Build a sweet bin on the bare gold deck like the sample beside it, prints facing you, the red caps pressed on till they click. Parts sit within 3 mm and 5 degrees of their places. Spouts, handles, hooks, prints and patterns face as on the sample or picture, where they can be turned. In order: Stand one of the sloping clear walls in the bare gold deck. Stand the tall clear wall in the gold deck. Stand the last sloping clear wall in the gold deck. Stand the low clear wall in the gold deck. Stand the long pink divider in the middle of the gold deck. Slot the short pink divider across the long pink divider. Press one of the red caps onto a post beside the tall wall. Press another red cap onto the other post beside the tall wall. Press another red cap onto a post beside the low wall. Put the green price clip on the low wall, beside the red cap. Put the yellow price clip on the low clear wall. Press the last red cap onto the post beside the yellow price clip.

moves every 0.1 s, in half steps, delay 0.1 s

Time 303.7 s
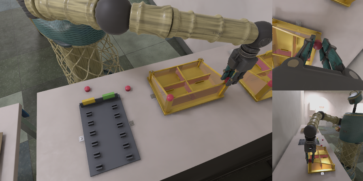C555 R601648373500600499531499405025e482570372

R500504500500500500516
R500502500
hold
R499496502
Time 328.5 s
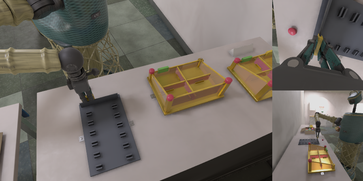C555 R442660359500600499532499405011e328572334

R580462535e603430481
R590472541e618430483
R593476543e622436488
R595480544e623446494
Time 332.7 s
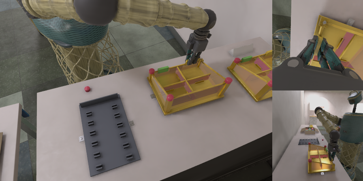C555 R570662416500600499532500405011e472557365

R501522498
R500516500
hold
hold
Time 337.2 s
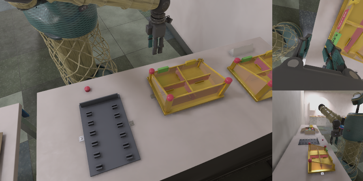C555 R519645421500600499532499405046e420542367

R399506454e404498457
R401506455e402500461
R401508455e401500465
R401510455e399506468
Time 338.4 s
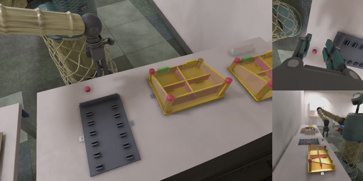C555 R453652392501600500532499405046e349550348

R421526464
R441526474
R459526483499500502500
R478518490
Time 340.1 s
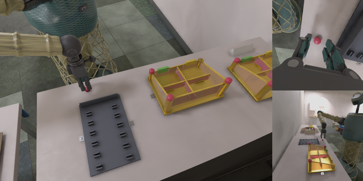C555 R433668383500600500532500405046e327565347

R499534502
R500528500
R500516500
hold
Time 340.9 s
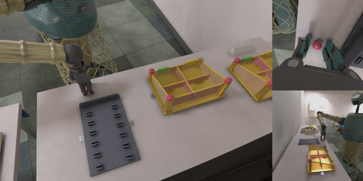C555 R433677382501600500532500405046e330567346

R500498500
hold
hold
R502500501500500500463
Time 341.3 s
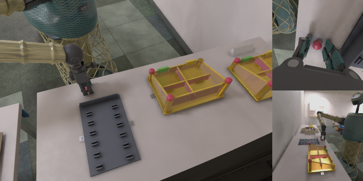C555 R433677382501600500532500405037e330567346

hold
hold
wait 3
R499494502
R502484501
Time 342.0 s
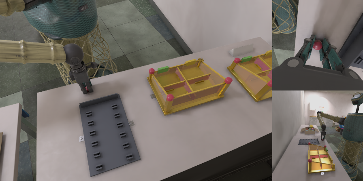C555 R433677382501600500532500405025e330567346

R509464504e498488503
R522448507e509478504
R542440513e538464503
R563442517e564454501
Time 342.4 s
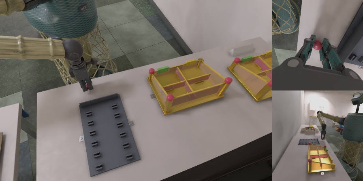C555 R436668383501600500532500405025e333562346

R581448521e587450501
R594456525500500500500e602454501
R598464525e607460504
R600470526e606466509
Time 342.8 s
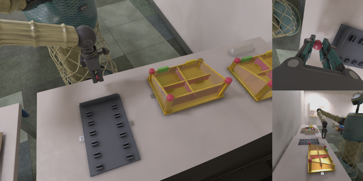C555 R455657388500600500532500405025e355551347

R601474527e606470513
R603478528e606476516
R606482528e605486518
R604484527e601492520
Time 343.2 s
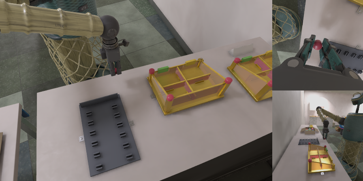C555 R474652393500600500532500405025e373546349

R604486527e599494523
R604488527e597496527
R604492527e596502528
R604492527e594506532
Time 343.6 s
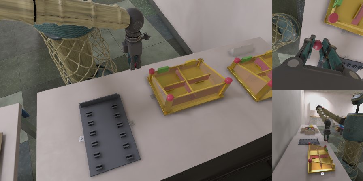C555 R501649400500600500532500405025e401545356

R603494525e592508535
R604496524e589512536
R604496524e589516538
R605498525e587520542
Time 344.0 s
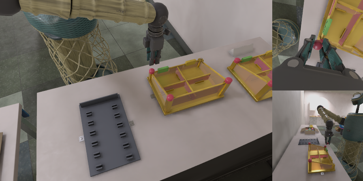C555 R521648405500600500532500405025e416546362

R605500525498500499500e587522546
R605504525e587528549
R605504525e584530551
R604506524e581532555
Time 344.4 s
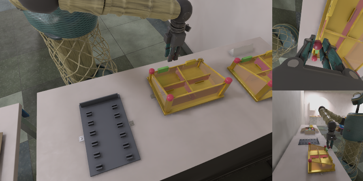C555 R544648411499600500532500405025e436552373

R604506524e580532561
R600510522e577540561
R593512522e570540562
R582514517e562538559
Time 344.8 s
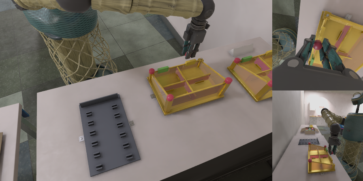C555 R569650418499600500532500405025e458562389

R568514513e551540550
R555516511
R538518508
R527516503
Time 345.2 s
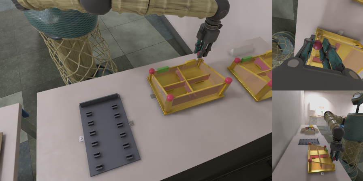C555 R582653421500600500532500405025e466569398

R513512499
R504508498
hold
hold
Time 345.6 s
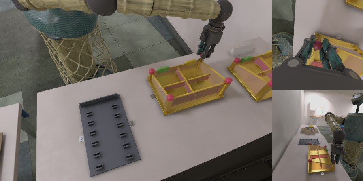C555 R586656422500600500532500405025e469571401

hold
R499498497
hold
hold
hold
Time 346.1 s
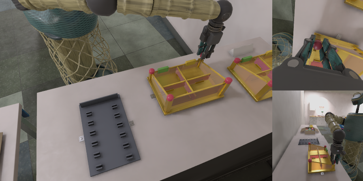C555 R586655421500600499532499405025e469571401

R497508501
R497514498
R497516498
R498516499
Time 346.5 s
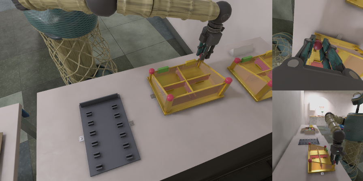C555 R585657421500600499532499405025e469572401

R500516500
R500512500
R500512500
hold
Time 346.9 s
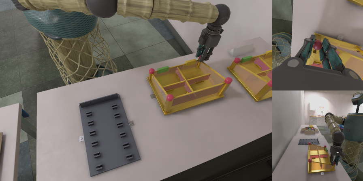C555 R585660421500600500532500405025e469573401

hold
hold
R499508497
R499514497
R501520498
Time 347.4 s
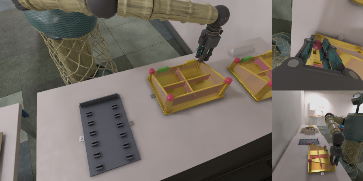C555 R585661421501600500532500405025e469574401

R501526498
R499532497
R499538497
Re502522497
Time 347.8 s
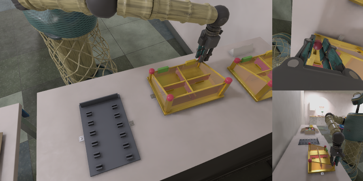C555 R585661421501600500532499405025e470574401

hold
hold
hold
R499520497
R499506497499500502516
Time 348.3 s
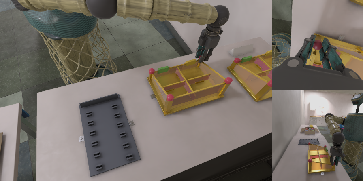C555 R585661421501600500532499405025e470574401

R499502497
hold
R501496503
hold
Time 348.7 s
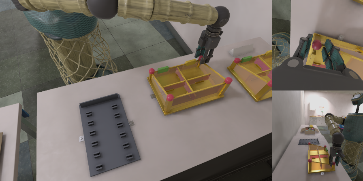C555 R585661421500600499531499405041e470574401

hold
hold
R499498502
hold
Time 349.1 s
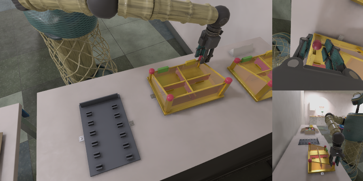C555 R585661421500600499532499405041e470574401

hold
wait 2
R498500499
R498502496
hold
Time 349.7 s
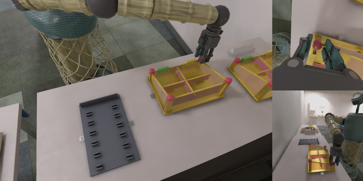C555 R585661421500600499532499405041e470574401

R500500500
hold
R499490502
R500476500
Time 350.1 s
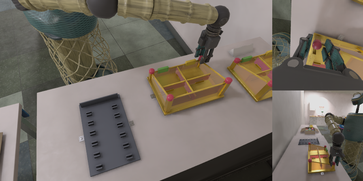C555 R585661421500600499532499405041e470574401

R498452499e493480496
R496426500e487466494
R486410496e482452491
R471404493e469440482
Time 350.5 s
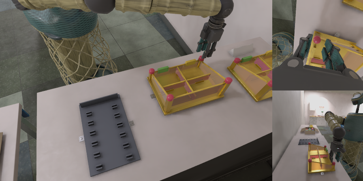C555 R584649421500600499531499405041e468569400

R457406489500498500539e459436471
R449412484e449438465
R449430484
R462450490
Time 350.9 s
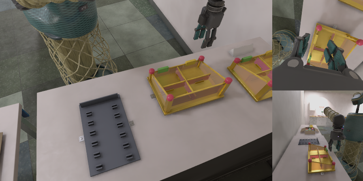C555 R575629418501600499532498405069e459555394

R477472495
R491490496
hold
hold
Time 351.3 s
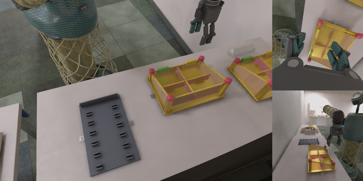C555 R570624416501600499532499405080e453549391

hold
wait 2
R501498503
hold
R502498504
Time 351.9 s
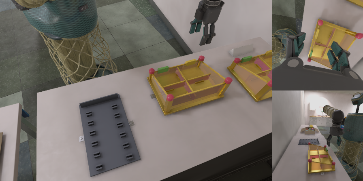C555 R571624416500600499532499405080e454549391

hold
hold
hold
hold
hold
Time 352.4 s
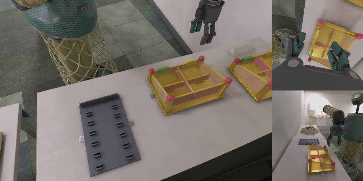C555 R571624417500600499532499405080e454549391

hold
hold
R498500499
hold
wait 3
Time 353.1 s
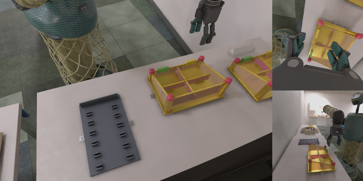C555 R571624416500600499532499405080e454549391

hold
hold
hold
hold
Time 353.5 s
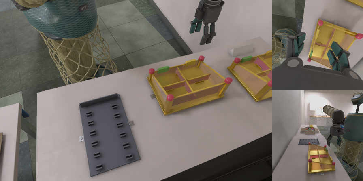C555 R571624417500600499532499405080e454549391

done
